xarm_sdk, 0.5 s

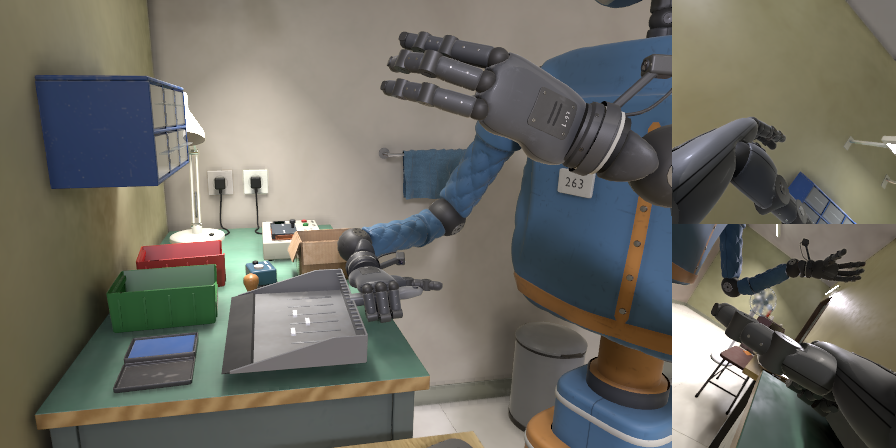R 395 -181 25, 10 54 -84, 31 78 54, 0, tips 122 29 45, 25 40 64, 6 39 64, -13 35 60. L 495 34 425, 18 -98 11, -90 -21 -38, 96, tips 17 13 122, 29 -106 124, 6 -107 125, -18 -107 121. Camera 823 418 394, -46 -86 -23, -88 47 0
right.set_servo_cartesian([394.8, -181.3, 24.9, 147.1, -5.0, 161.3])
right.set_gripper_position(0)
right.move_thumb(122.5, 28.5, 45.4)
right.move_index(24.5, 39.8, 64.3)
right.move_middle(5.6, 39.2, 63.6)
right.move_ring(-12.8, 34.9, 59.6)
left.set_servo_cartesian([495.0, 33.7, 424.8, -73.5, -66.4, 175.0])
left.set_gripper_position(850)
left.move_thumb(16.8, 12.6, 122.0)
left.move_index(29.1, -105.9, 123.5)
left.move_middle(5.6, -106.9, 124.6)
left.move_ring(-18.0, -107.0, 121.0)

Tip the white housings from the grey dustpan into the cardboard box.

right.set_servo_cartesian([386.0, -178.3, 99.3, 147.2, -4.5, 161.4])
right.move_thumb(122.5, 28.4, 45.4)
right.move_index(25.5, 44.9, 65.4)
right.move_middle(5.6, 42.3, 60.2)
right.move_ring(-12.8, 38.0, 54.6)
left.set_servo_cartesian([494.8, 33.9, 424.9, -73.5, -66.4, 175.0])
